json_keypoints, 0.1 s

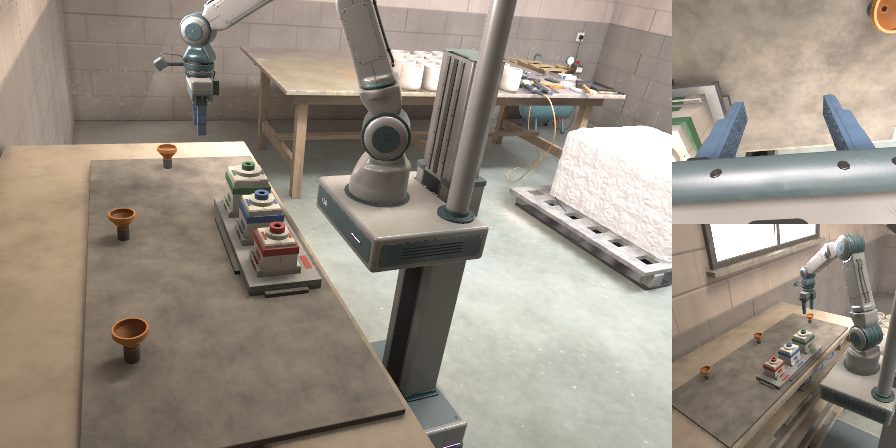R 462 -206 176, 0 0 -100, -5 -100 0, 70. Base. Camera 698 1131 614, -38 -81 -45, -92 38 10
{"arm": {"points": [462.3, -207.1, 295.8, 464.3, -161.7, 176.0, 460.2, -251.3, 175.5]}, "base": [0.0, 0.0, 0.000]}

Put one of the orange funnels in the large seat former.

{"arm": {"points": [487.3, -267.3, 284.0, 489.2, -222.9, 163.8, 485.9, -312.5, 164.1]}}
